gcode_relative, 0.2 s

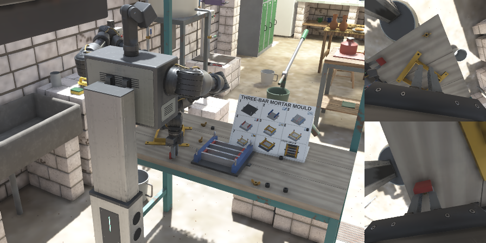R 323 -53 884, 0 0 -100, 100 -1 0, 18. L 399 200 1072, 0 0 -100, 68 73 0, 14. Base. Camera -1230 -915 1933, 80 42 -43, 47 -88 1

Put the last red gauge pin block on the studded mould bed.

T1 G91 G1 X-0.4 Y-0.1 Z-0.1 A0.0 B0.0 C0.0 S0.0
